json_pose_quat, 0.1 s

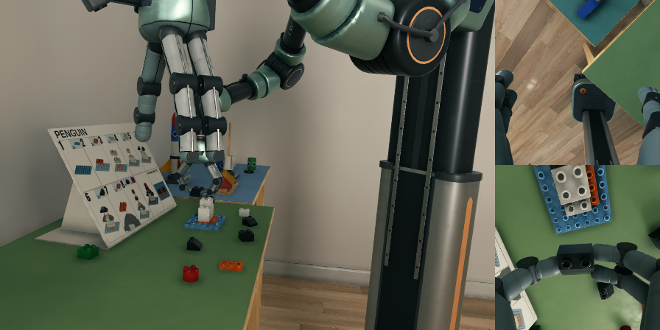R 266 -416 97, 0 0 -100, -65 76 0, 26, tips 0 -23 129, 12 20 130, -12 20 130. L 593 189 315, 0 0 -100, 0 -100 0, 126, tips 0 75 145, 12 -74 147, -12 -74 147. Base. Camera 739 558 349, -53 -83 -15, -84 53 6
{"right": {"position": [0.266, -0.416, 0.097], "rotation": [0.002, -0.347, 0.938, 0.000], "gripper": 0.026, "thumb": [0.000, -0.023, 0.129], "index": [0.012, 0.020, 0.130], "middle": [-0.012, 0.020, 0.130]}, "left": {"position": [0.593, 0.189, 0.315], "rotation": [0.000, -1.000, 0.000, 0.001], "gripper": 0.126, "thumb": [0.000, 0.075, 0.145], "index": [0.012, -0.074, 0.147], "middle": [-0.012, -0.074, 0.147]}, "base": [0.000, 0.000, 0.000]}

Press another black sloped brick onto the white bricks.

{"right": {"position": [0.240, -0.431, 0.090], "rotation": [0.002, -0.421, 0.907, 0.001], "gripper": 0.011, "thumb": [0.000, -0.010, 0.122], "index": [0.012, 0.009, 0.126], "middle": [-0.012, 0.009, 0.126]}}
